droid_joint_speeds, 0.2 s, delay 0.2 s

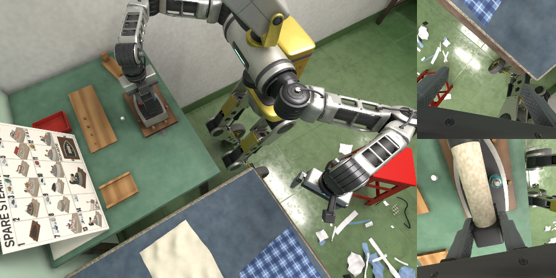R joints 103 21 -89 89 -78 96 151, 450 -51 162, -1 0 -100, -99 -13 1, 37. L joints 90 144 -71 133 -77 104 -155, 90 479 146, 0 0 -100, 57 -82 0, 110. Torso joints 370. Base. Camera 428 502 863, -15 -40 -90, -92 39 -1

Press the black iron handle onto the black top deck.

[-0.02, 0.01, -0.01, 0.02, -0.02, -0.03, 0.01, 0.75, 0.00, 0.00, 0.00, 0.00, 0.00, 0.00, 0.00, 0.00, 0.000, 0.000, 0.000, 0.00]
